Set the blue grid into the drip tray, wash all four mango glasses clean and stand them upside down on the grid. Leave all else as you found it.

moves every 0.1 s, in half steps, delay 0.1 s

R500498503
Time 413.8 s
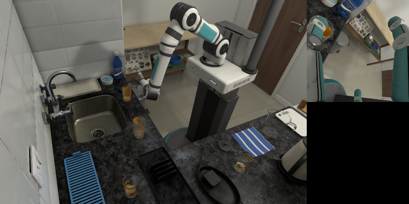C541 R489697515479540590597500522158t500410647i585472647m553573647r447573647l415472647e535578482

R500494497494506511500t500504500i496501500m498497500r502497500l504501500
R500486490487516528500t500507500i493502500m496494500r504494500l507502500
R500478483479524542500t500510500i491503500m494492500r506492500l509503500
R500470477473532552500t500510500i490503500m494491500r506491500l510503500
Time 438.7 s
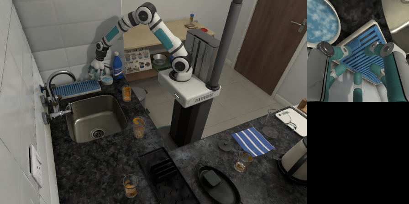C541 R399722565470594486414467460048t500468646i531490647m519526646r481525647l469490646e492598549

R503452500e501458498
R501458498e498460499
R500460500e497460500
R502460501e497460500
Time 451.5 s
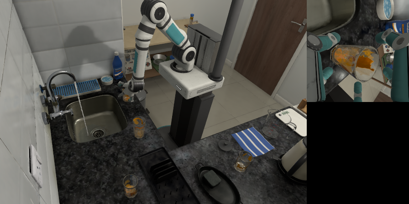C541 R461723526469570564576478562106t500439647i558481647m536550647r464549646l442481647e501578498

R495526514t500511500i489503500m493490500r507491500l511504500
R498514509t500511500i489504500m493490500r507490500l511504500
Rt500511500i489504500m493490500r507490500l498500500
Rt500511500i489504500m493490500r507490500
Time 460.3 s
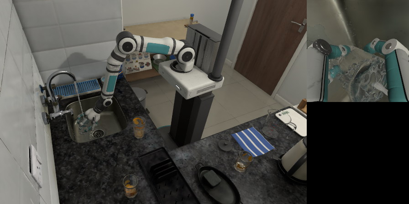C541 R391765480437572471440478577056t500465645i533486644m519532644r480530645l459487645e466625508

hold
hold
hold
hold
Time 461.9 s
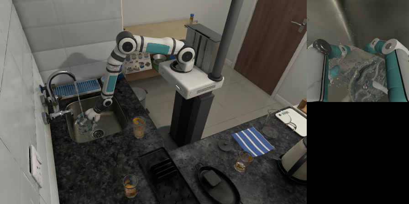C541 R391765480437572471440478577056t500465645i533486644m519532644r480530645l459487645e466625508

hold
hold
hold
hold
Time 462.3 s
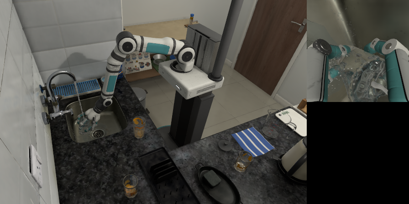C541 R391765480437572471440478577056t500465645i533486644m519532644r480530645l459487645e466625508

hold
hold
hold
hold
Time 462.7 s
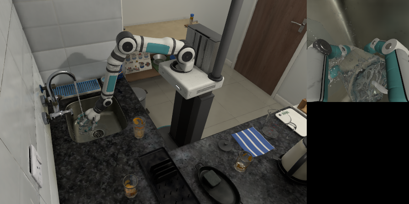C541 R391765480437572471440478577056t500465645i533486644m519532644r480530645l459487645e466625508

hold
hold
hold
hold
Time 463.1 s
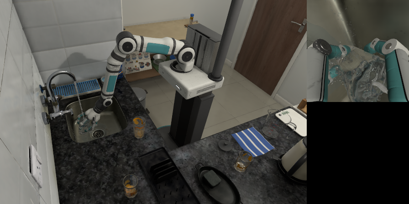C541 R391765480437572471440478577056t500465645i533486644m519532644r480530645l459487645e466625508

hold
hold
hold
hold
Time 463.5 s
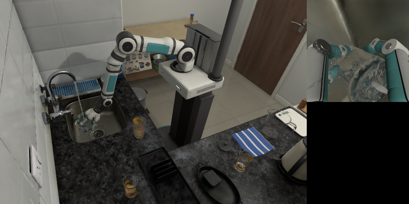C541 R391765480437572471440478577056t500465645i533486644m519532644r480530645l459487645e466625508

hold
hold
hold
hold
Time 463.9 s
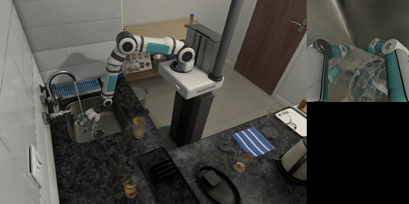C541 R391765480437572471440478577056t500465645i533486644m519532644r480530645l459487645e466625508

hold
hold
hold
hold
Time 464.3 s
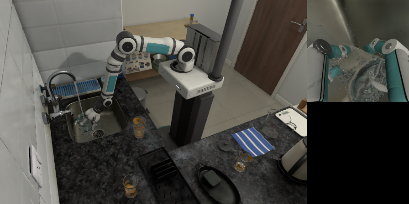C541 R391765480437572471440478577056t500465645i533486644m519532644r480530645l459487645e466625508

hold
R526484512
R549470524
R568456533503494502500
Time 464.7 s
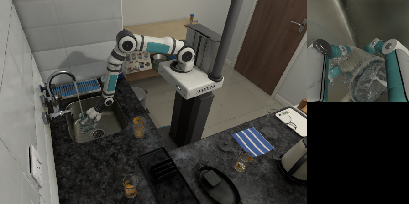C541 R395763482437573471440478577056t500465645i533486644m519531644r480530645l459487645e467623508

R573450537510486507500
R555456533522470514500
R530466527533454522500
R510472520540446527500
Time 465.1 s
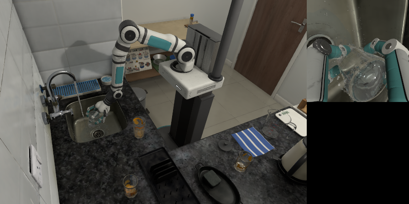C541 R407754489437571469430465562056t500465645i533485644m519531644r480530645l459487645e470611513

R502476517542446531500
R498476513540446533500
R498478513542446531500
R493478512542446534500
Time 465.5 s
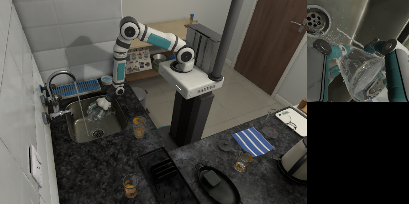C541 R407749492434566464426435516056t500465645i533485644m519531644r480530645l459487645e470608517

R493480512543446537500
R494482511541448538500
R493482510540450540500
R496482509539450541500
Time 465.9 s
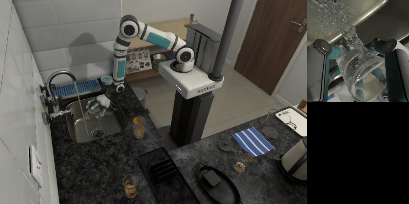C541 R406745494433560457450420466056t500464645i533485644m519531644r480530645l459487645e470608522

R499484512541452543500
R503484512539454544500
R506484512538454546500
R510486510539456549500
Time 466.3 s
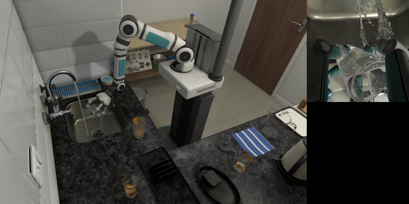C541 R405742496431552449495427432056t500465645i533485644m519531644r480530645l459487645e469610528

R513490510540456550500
R517492508539458551500
R515490506535460554500
R516492502535462554500
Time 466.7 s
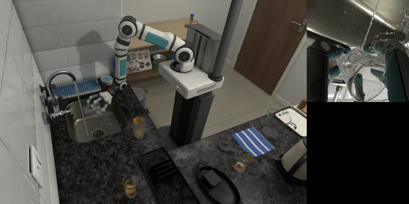C541 R408740497431542440543457421056t500465645i533485644m519531644r480530645l459487645e468613533

R516492502535462556500
R516494499536464559500
R516494499534468558500
R514494498530474550500
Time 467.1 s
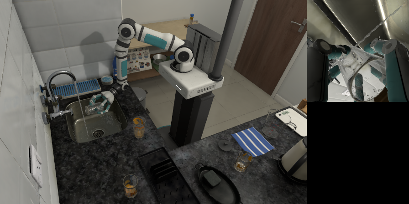C541 R411739497434530431573503432056t500465645i533485644m519531644r480530645l459487645e466618539

R510496500523480540500
R506496499512490524500
hold
R503498500500500500500
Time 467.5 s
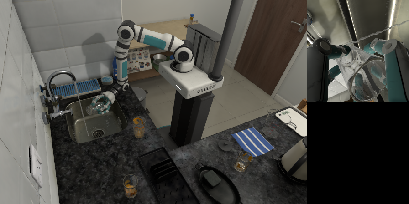C541 R412738497436524427576531443056t500465645i533485644m519531644r480530645l460487645e465622541

hold
hold
hold
hold
